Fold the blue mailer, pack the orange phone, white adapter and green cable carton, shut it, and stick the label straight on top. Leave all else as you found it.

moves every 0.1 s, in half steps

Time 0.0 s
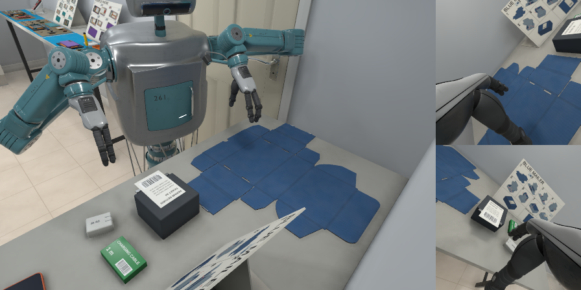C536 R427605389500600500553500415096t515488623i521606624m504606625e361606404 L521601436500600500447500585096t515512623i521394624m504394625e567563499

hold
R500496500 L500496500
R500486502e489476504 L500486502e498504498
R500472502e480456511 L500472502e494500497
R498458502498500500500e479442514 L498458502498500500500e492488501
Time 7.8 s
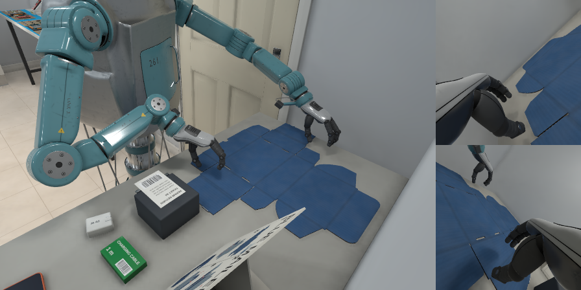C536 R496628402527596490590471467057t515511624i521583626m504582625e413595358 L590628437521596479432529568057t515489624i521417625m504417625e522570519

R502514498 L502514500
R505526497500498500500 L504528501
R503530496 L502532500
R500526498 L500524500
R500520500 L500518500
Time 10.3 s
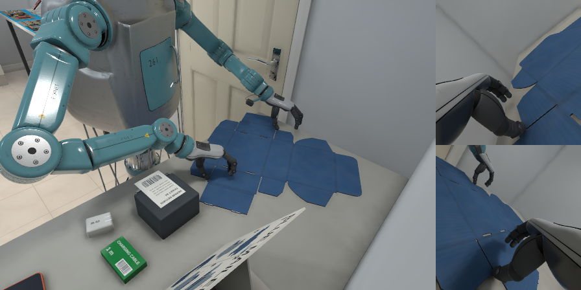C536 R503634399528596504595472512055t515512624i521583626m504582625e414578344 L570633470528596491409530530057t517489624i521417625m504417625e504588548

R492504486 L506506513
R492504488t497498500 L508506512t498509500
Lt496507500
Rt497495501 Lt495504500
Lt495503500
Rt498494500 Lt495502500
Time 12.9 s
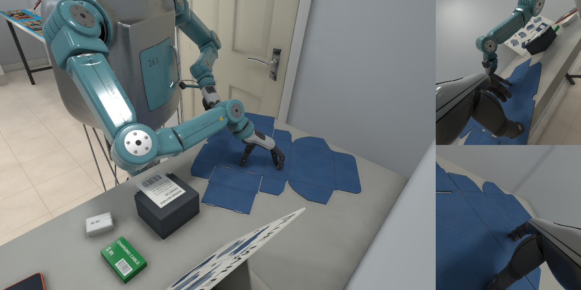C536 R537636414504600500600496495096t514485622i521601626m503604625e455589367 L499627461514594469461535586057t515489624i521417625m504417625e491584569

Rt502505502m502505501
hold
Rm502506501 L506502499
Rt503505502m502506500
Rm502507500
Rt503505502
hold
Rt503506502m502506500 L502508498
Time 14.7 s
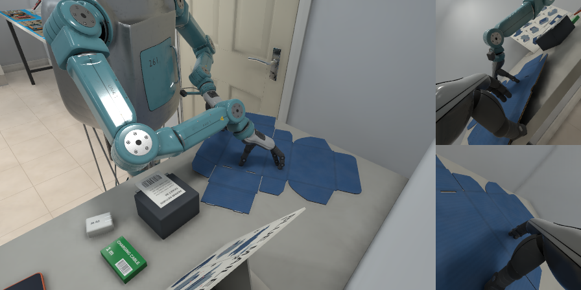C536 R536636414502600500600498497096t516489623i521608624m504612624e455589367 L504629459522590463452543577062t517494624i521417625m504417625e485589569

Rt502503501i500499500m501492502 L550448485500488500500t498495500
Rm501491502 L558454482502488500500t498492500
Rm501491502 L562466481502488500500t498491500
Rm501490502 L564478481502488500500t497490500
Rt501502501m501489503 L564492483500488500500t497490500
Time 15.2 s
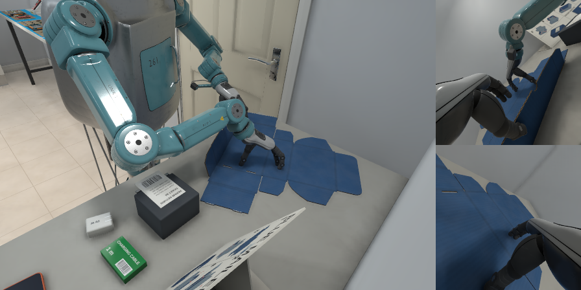C536 R536636414502600500600498497096t516489623i521606624m504610624e455589367 L518619455525591467444542572060t516492624i521417625m504417625e493588563

L562502483500488500500e523502474
Rt500502500m501489502 L555512486502488500500t497492500e517506475
Rm501488502 L547516488502488500500e509510475
Rt500502501 L536518492500486498500e502512480
Rm500488502 L527516495500486498500e497514481
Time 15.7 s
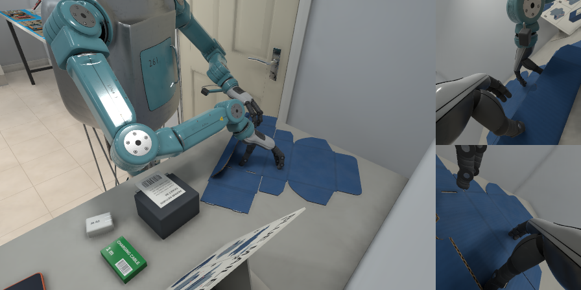C536 R537636414503600500600497497096t516488623i521606624m504608625e455589367 L530622453529591470436541565056t516488625i521417625m504417625e496590557

L519512497500488500500t497495499
Rt500502501m500488502 L508506501502490500500
L484494507502492498500t497496499
L461486511
L446488517t498499500
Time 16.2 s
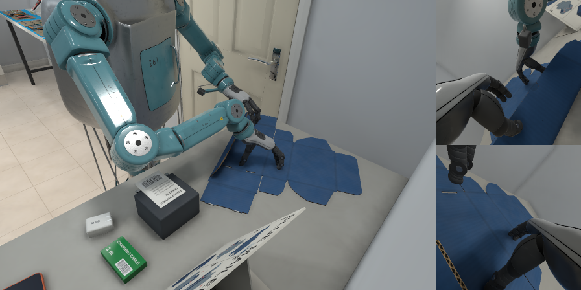C536 R537636414504600500600496497096t516488623i521606624m504607625e455589367 L525620454530591473432540561052t513484624i521417625m504417625e494593555

Rt500502501 L440496519t499501500
L436506519t500502501
Rt499502500m501488502 L440512517t501503501e468508519
L462510509t502503501
Rt499503501
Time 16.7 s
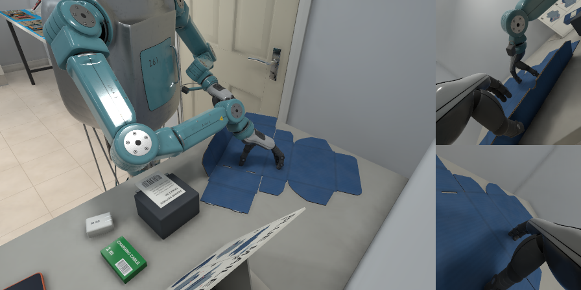C536 R537636414503600500600497497096t516487622i521606624m504606625e455589367 L512622459531591473432541561056t514488625i521417625m504417625e486595560

Lt502502500
hold
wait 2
L500500500
L498500500
Rm500489502
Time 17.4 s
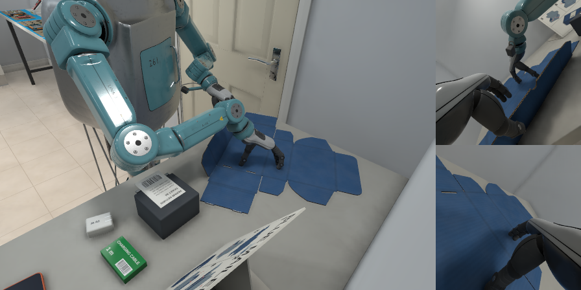C536 R537636414504600500600496497096t515487623i521606624m504606625e455589367 L512622459530591473432540561057t515490625i521417625m504417625e486595560

hold
L500502498
Rt499503501
hold
L515510519503494505500
R491526496499504504500 L537526556508482514500
Rm501489502 L552540583512472521500
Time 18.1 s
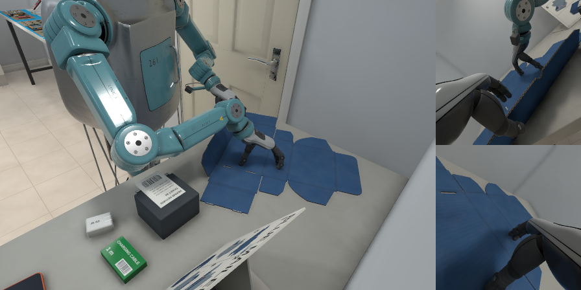C536 R537636414504600500600496496096t515487623i521606624m504606625e455589367 L515624464528593477427536558057t515490625i521417625m504417625e486593562

R491526496499504504500 L558544592516468521500
L565528567513472517500e519472520
Rt501504501m500490502 L571500523508480512500e536484492
L574484483503486505500e543502463
Rm499490502 L569484458502490502500
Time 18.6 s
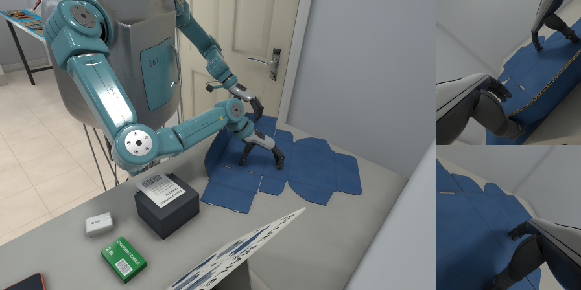C536 R537636415504600500600496495096t514487622i521606624m505606625e455590367 L533628475519598491412521542059t515491625i521417625m504417625e492588564

Rt502505502 L553492443502490500500
R491526496501500504500 L533496431500490500500t500497500
Rt503505502 L506500426500492498500
L481502427500492498500t500497500
L462504440500490500500t500497499
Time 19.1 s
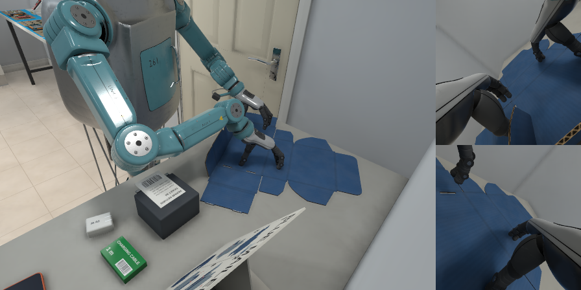C536 R537636415504600500600496495096t514487623i521606624m504606626e455590367 L537628459519598492409521536057t515489625i521417625m504417625e497596544

L451508454500490500500
Rt503505502m499491502 L451514471500492500500e480522464
Rm499491501 L452516483t501501500e481514480
L463514493
L476512498t501502501
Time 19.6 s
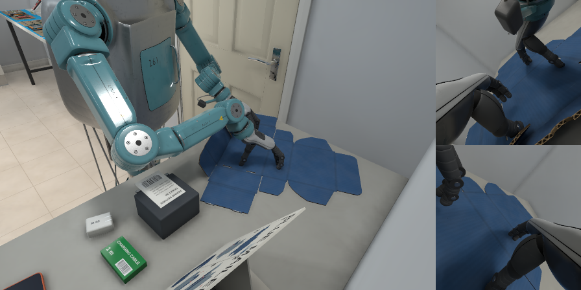C536 R537636415504600500600496495096t514487623i521606624m504606625e455589367 L525630452520598493407521531055t515487624i521417625m504417625e492601536

Rt504505502 L488508500t501503501
hold
Rm499491502 L516496503500502500500t502504500
L549480509500508500500t502505500
L567468524500516498500
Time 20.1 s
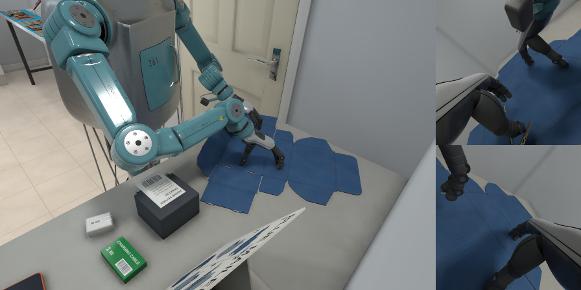C536 R537636415504600500600496495096t515488623i521606624m504606625e455589367 L530628454520598493408521534058t516490624i521417625m504417625e493600537

Rt504505502 L559466541498526498500t500502500
L537470554498534498500t499500500
L516474556497536495500t499499500e514438600
Rm499492502 L502484543496530497500
L500494522
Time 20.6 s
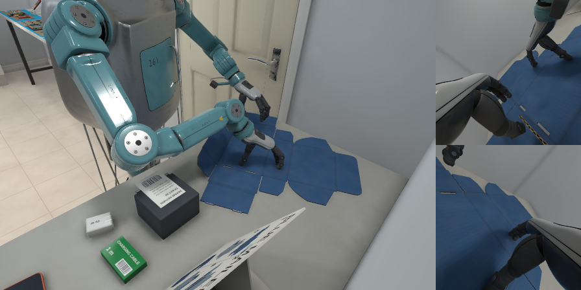C536 R537636415504600500600496495096t515488623i521606624m504606625e455589367 L535622466519597486421524557058t515490624i521417625m504417625e499587558

L501498504500504500500
hold
Rt505505502
hold
L512504500500502500500
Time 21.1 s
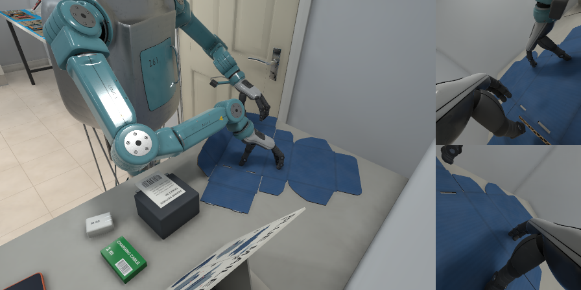C536 R537636415504600500600496496096t515488623i521606624m504606625e455589367 L536621466520597486422524558058t515490624i521417625m504417625e498586560

Rm498492502 L552510505500510500500
R492526497 L594518511498516498500
Rt505505501 L615520515496520497500
R492526497 L616520513496522497500
L615522505496522497500
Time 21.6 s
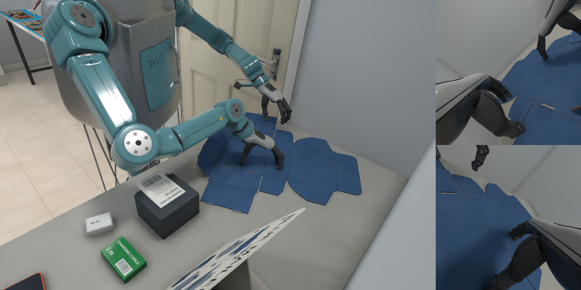C536 R537636415504600500600496496096t515487622i521606624m504606626e455589367 L560626468519596481433527569058t515490624i521417625m504417625e504579561

Rm499492501 L607526493496520497500
L580538484496512497500
Rt505506502 L547544476498506498500
L517534475
L502512478
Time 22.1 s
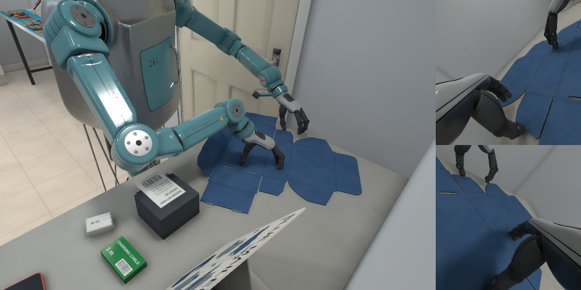C536 R537636415504600500600496496096t515487622i521606624m504606625e455589367 L574633464519596478439529574059t514492624i521417625m504417625e512576551

Rt505507503 L496498487e503500494
Rm499493502 L496488489t503497500e504494501
L496472487t505496500
Rt506507502 L495462483t506495500
Rt506507502 L492458476t507494501
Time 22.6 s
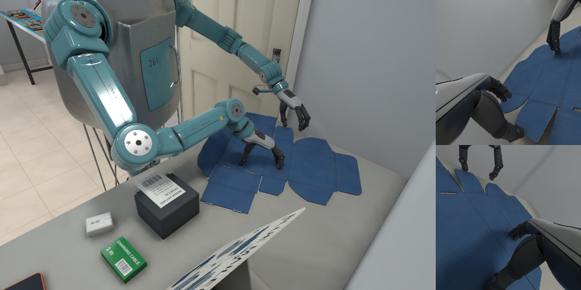C536 R537636415504600500600496496096t515488623i521606624m504606625e455589367 L573629462519596479439529574061t510493624i521417625m504417625e514575551

L491460470t508493501
L488466463t510492501
L490472468t511490500
Rt506507502 L498476498t512489500
L511484528t512489500
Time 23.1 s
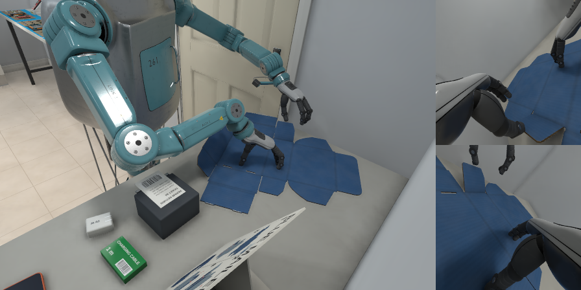C536 R537636414504600500600496496096t515488623i521606624m504606625e455589367 L572619458518596479439528574054t518486624i521417625m504417625e515572550

L519514550
Rt506508502 L517542550498502502500t497503500
L508558532495512507500t494505500
L504554513492520511500t494505500
Rt506509502m500493501 L505546505492520511500t497503500
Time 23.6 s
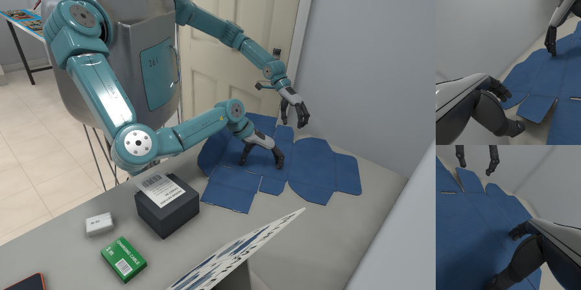C536 R537636414504600500600496496096t515488623i521606624m504606625e455589367 L574629467511596473445529578056t516488624i521417625m504417625e515569554

L506540503494518511500
Rt506510503 L499528492494514509500
Rm499493502 L490514476
Rt505509502 L491502472502498500500
Rt505508501 L497496481504488499500
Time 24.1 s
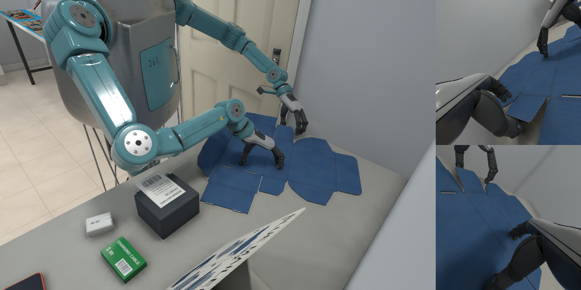C536 R537636414503600500600497496096t516488623i521606624m505607625e455589367 L573634463506595471448528581057t515489624i521417625m504417625e517570550

Rt505507501 L499482482504484499500
Rt505506501 L495464475504484499500
Rt505504500 L490456457506484499500
Rm499492502 L486458443506482499500
Rt506503501 L486470434506482499500
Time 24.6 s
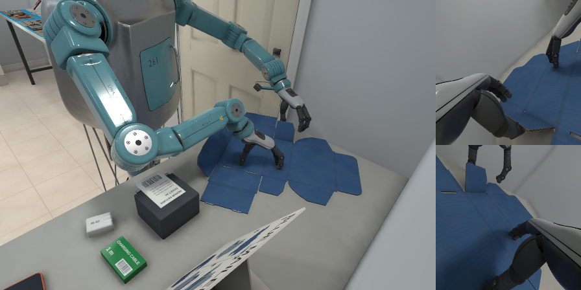C536 R537636414503600500600497496096t515488622i521606624m504607625e455589367 L570625455510597476438525575058t514490624i521417625m504417625e518569547

Rt507504501m499492502 L484484432506482499500e506524446
Rm499492502 L484500432506482499500e503526440
Rt505505501 L483518436507482497500t502499501e498532435
L485534448507482497500
L491538460506482499500
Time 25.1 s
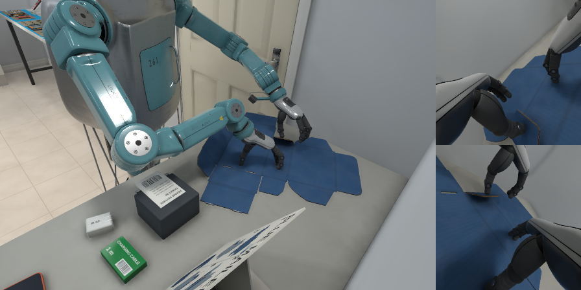C536 R537636414503600500600497496096t516488622i521606624m504607626e455589367 L566627439515598484426522564058t515490625i521417625m504417625e518576532

Rm499492501 L495538475506486499500t502498500
L498530487
L499520496
Rt504505501 L502510498500498500500
L505492505
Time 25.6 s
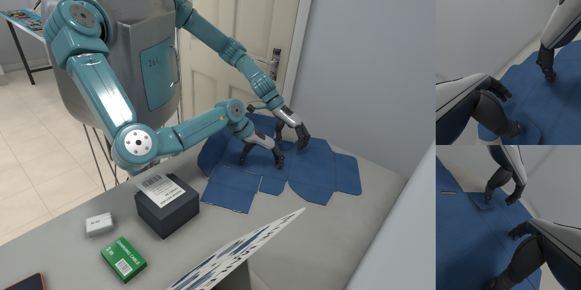C536 R537636414503600500600497496096t516487622i521606624m504607625e455589367 L565632436516598487423521561057t515489625i521417625m504417625e516580526

L509468518
L514452535
L517458550t500501499
L523476561t499501500e506474556
Rt504505501 L525494564t499501500e500478555
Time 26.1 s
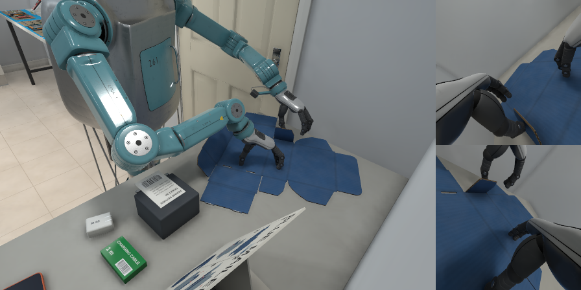C536 R537636414503600500600497496096t516487622i521606624m504607625e455589367 L569623448517598487423521560057t516489624i521417625m504417625e518575536

L519504550
L510506524
hold
Rm499491502
L502500500
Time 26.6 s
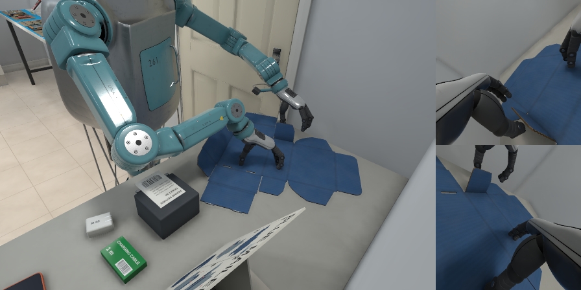C536 R537636415503600500600497496096t516487622i521606624m504607625e455589367 L571623453517598487423521560057t515489625i521417625m504417625e518574542

hold
hold
L502502498
hold
hold
Rm499491503
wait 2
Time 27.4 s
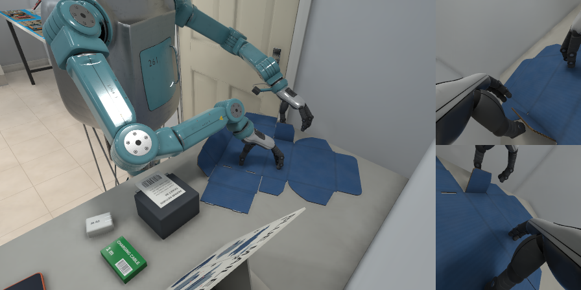C536 R537636415504600500600496496096t516488622i521606624m504606626e455589367 L571623453517598487423521560057t515489625i521417625m504417625e518574542

Rm499491502 L500500545498506500500
L500500589496512497500
L499498614495514495500
R495526495m499491501 L497498613496516497500
L494500611496516497500
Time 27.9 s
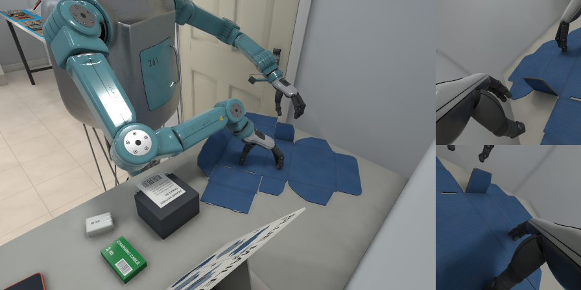C536 R537636415504600500600496496096t516487622i521606624m504606626e455589367 L570622477518597482431525568057t515489625i521417625m504417625e511568561

L487506605496514497500
R492526497499504504500 L463524593496514497500
L442542573496514497500
L446556541
L465558514
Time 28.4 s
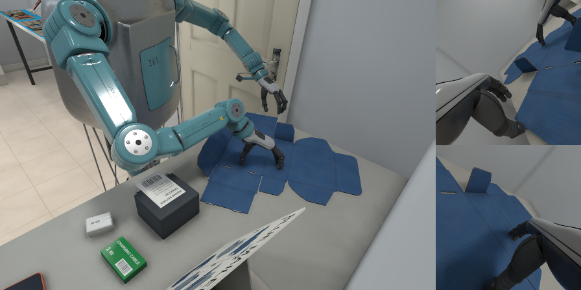C536 R537636415503600500600497495096t516487622i521606624m504606625e455589367 L559631495519596478439529574057t515489625i521417625m504417625e499562578

L483538493
L493514484500500500500
L497496485
L498486487t503498500
L499468486
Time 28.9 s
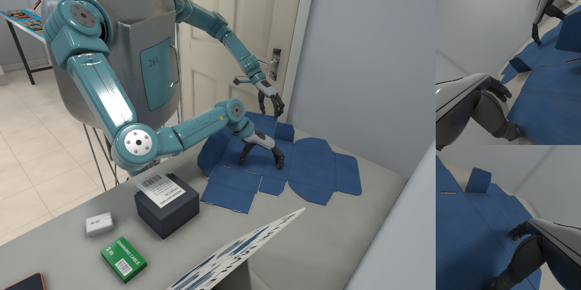C536 R537636415503600500600497495096t516487622i521606624m504606625e455589367 L557632493519596478439529574060t510492624i521417625m504417625e498565577

L497456483t507496500
L495452475e510480502
L492454466t510494501
L489460459t511493501
L488466457t513491501
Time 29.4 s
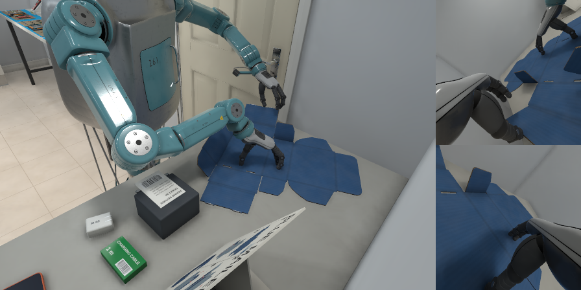C536 R537636415503600500600497495096t516487622i521606624m504606625e455589367 L556621489520596479440529574062t508494624i521417625m504417625e500561578

L486474455t514490501
Rt504505501 L488484457t515489500
Rm499492502 L490494464t517488500
L496500477t516488500
Rm499491501 L506498509t513490500
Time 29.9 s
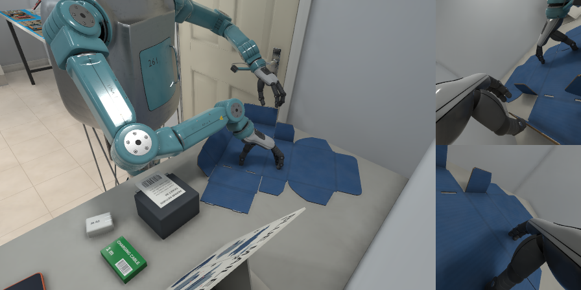C536 R537636415503600500600497495096t516488622i521606624m504607625e455589367 L553615481518596479440528575052t522484624i521417625m504417625e503562575

L518496544t506495500
L524504555t499501500
L519522550t492507501
L516534544t490508501
L517538540500500502500
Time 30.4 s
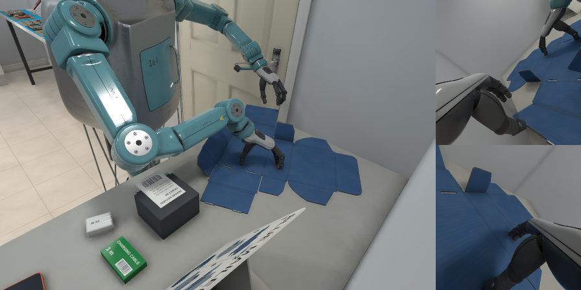C536 R537636414503600500600497495096t516488622i521606624m504606625e455589367 L557618493519596478439529574055t519487625i521417625m504417625e498557580

L513548529499502508500
Rm499491502 L509558516496504513500
L507558507495504515500
L505552505497504514500
L504542501498502510500e528488479
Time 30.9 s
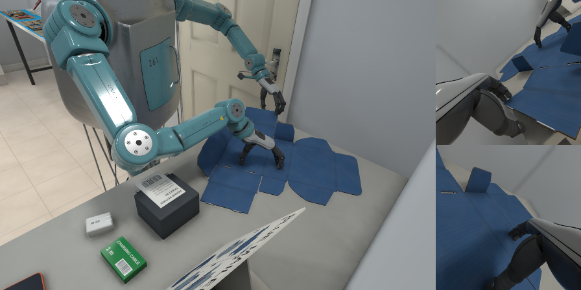C536 R537636414503600500600497495096t516488622i521606624m504606625e455589367 L558633497507596474439525575057t516489625i521417625m504416625e502557578

L499524486499500506500e519498483
L495506475m500501501
L494498479
Rm499491503 L497486483t500500499m500501500
L493456470502498500500
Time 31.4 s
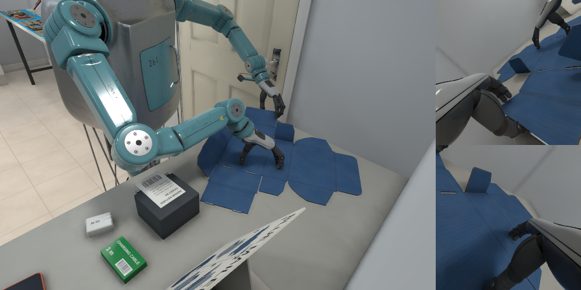C536 R537636414503600500600497495096t516488622i521606624m504606625e455589367 L557632492506596474438524575057t515489624i521417625m504417625e504558575

L488432457504496499500
L488436455504494499500
L490452457
L490460457502496498500
Rm499492501 L488460453
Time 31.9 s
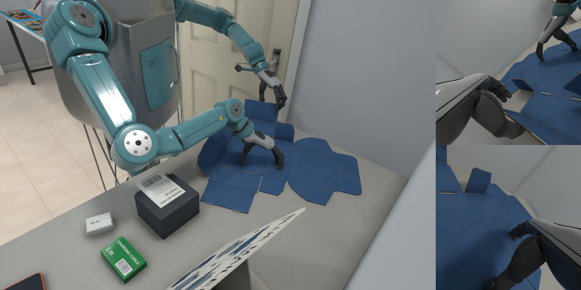C536 R537636414504600500600496495096t516488622i521606624m504606626e455589367 L553617481508597477435522573057t515490624i521417625m504417625e504559575

L485456440504496499500
L482452430506494499500t501500501
L479454425506494499500
L477462425504494499500t502499501
L478474423504494499500t502498500e539516432
